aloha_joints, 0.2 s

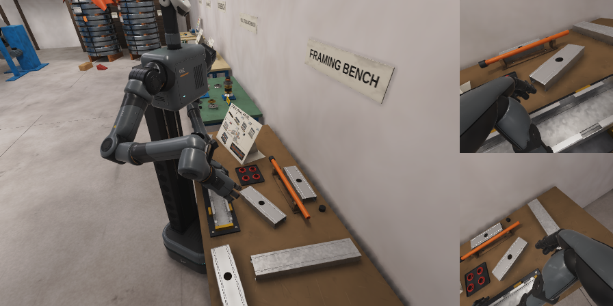R joints 1 52 7 108 84 -87 40, 472 -321 409, -38 68 -63, 85 -1 -53, 96, tips 17 -13 122, 29 106 123, 6 107 125, -18 107 121. L joints -31 5 -50 100 125 57 -74, 242 -47 103, 17 -32 -93, -77 -63 7, 96, tips 17 18 120, 30 -111 121, 6 -112 122, -18 -112 118. Torso joints 902. Base. Camera 809 -873 984, -41 71 -57, 88 47 -3
[-0.545, 0.094, -0.881, 1.741, 2.176, 0.993, -1.295, 1.00, 0.017, 0.018, 0.120, 0.030, -0.111, 0.121, 0.006, -0.112, 0.122, -0.018, -0.112, 0.118, 0.015, 0.905, 0.121, 1.893, 1.465, -1.526, 0.705, 1.00, 0.017, -0.013, 0.122, 0.029, 0.106, 0.123, 0.006, 0.107, 0.125, -0.018, 0.107, 0.121, 0.902, 0.000, 0.000, 0.000]

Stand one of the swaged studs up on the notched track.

[-0.549, 0.097, -0.883, 1.752, 2.176, 0.998, -1.301, 1.00, 0.017, 0.018, 0.120, 0.030, -0.111, 0.122, 0.006, -0.112, 0.123, -0.018, -0.112, 0.118, 0.017, 0.905, 0.120, 1.891, 1.465, -1.526, 0.703, 1.00, 0.017, -0.013, 0.122, 0.029, 0.106, 0.124, 0.006, 0.107, 0.125, -0.018, 0.107, 0.121, 0.902, 0.000, 0.000, 0.000]
